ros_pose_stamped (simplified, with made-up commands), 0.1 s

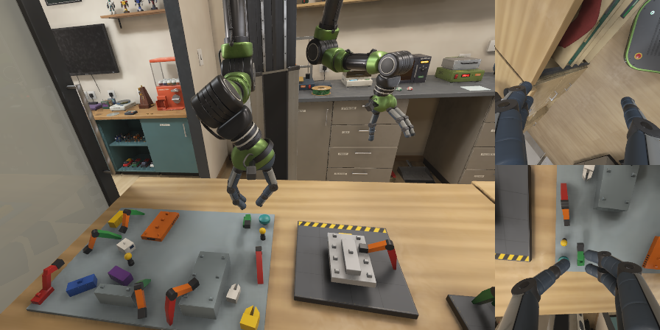R 429 -376 969, -3 -10 -99, -41 -91 11, 21, tips 0 -20 146, 12 19 147, -12 18 147. L 330 220 949, 42 0 -91, -91 0 -42, 126, tips 0 75 145, 12 -74 147, -12 -74 147. Base. Camera 841 -559 1312, -80 35 -48, 44 89 -8
right_pose: {position: {x: 0.4285, y: -0.3765, z: 0.9687}, orientation: {x: 0.976, y: -0.211, z: -0.002, w: 0.054}}
right_gripper: {position: 0.0213}
right_thumb: {thumb_x: 0.0000, thumb_y: -0.0198, thumb_z: 0.1457}
right_index: {index_x: 0.0115, index_y: 0.0188, index_z: 0.1466}
right_middle: {middle_x: -0.0115, middle_y: 0.0183, middle_z: 0.1467}
left_pose: {position: {x: 0.3301, y: 0.2202, z: 0.9485}, orientation: {x: -0.691, y: 0.690, z: -0.152, w: 0.151}}
left_gripper: {position: 0.1261}
left_thumb: {thumb_x: 0.0000, thumb_y: 0.0752, thumb_z: 0.1454}
left_index: {index_x: 0.0115, index_y: -0.0741, index_z: 0.1465}
left_middle: {middle_x: -0.0115, middle_y: -0.0741, middle_z: 0.1465}
base: {forward: 0.0000, left: 0.0000, turn_left: 0.000}

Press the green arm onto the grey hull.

right_pose: {position: {x: 0.4177, y: -0.3852, z: 0.9510}, orientation: {x: 0.968, y: -0.245, z: -0.014, w: 0.053}}
right_thumb: {thumb_x: 0.0000, thumb_y: -0.0193, thumb_z: 0.1459}
right_index: {index_x: 0.0115, index_y: 0.0189, index_z: 0.1466}
right_middle: {middle_x: -0.0115, middle_y: 0.0184, middle_z: 0.1467}
left_pose: {position: {x: 0.3302, y: 0.2204, z: 0.9483}, orientation: {x: -0.691, y: 0.690, z: -0.152, w: 0.151}}
